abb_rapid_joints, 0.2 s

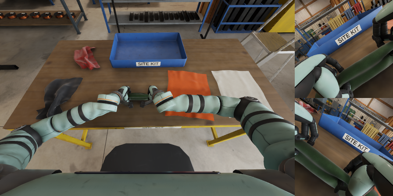R joints 50 34 -73 115 33 -90 123, 430 -7 27, 14 27 -95, 99 0 15, 0, tips 14 28 92, 16 42 90, 5 38 52. L joints 29 42 -52 122 28 -81 102, 431 98 25, 17 -27 -95, -99 -3 -17, 5, tips 12 -26 92, 17 -49 91, 5 -39 52. Torso joints 303. Base. Head 0 55. Camera 99 0 557, 52 0 -86, 0 -100 0
T_ROB_R: MoveAbsJ [50.0,34.1,-72.6,114.9,33.3,-89.7,123.5], vmax, fine, tool0;
T_ROB_R: g_MoveTo 0.0;
T_ROB_R: Set_thumb [14.2,28.0,92.2];
T_ROB_R: Set_index [16.3,41.8,90.3];
T_ROB_R: Set_middle [5.2,38.2,52.0];
T_ROB_L: MoveAbsJ [28.6,42.0,-52.1,122.0,28.1,-81.2,102.0], vmax, fine, tool0;
T_ROB_L: g_MoveTo 5.4;
T_ROB_L: Set_thumb [12.4,-25.7,92.3];
T_ROB_L: Set_index [16.7,-48.5,91.4];
T_ROB_L: Set_middle [5.2,-38.9,51.6];
Set_torso [303.2];
Set_base [0.0,0.0,0.0];
Set_head [0.0,55.0];

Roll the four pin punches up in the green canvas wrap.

T_ROB_R: Set_thumb [15.2,37.0,90.2];
T_ROB_R: Set_index [16.3,39.8,91.3];
T_ROB_R: Set_middle [5.2,38.2,54.0];
T_ROB_L: MoveAbsJ [28.5,41.9,-52.1,121.8,27.9,-80.9,102.0], vmax, fine, tool0;
T_ROB_L: g_MoveTo 0.0;
T_ROB_L: Set_thumb [15.4,-35.7,90.3];
T_ROB_L: Set_index [15.7,-44.5,91.4];
T_ROB_L: Set_middle [5.2,-36.9,54.6];
Set_base [0.0,0.2,0.0];
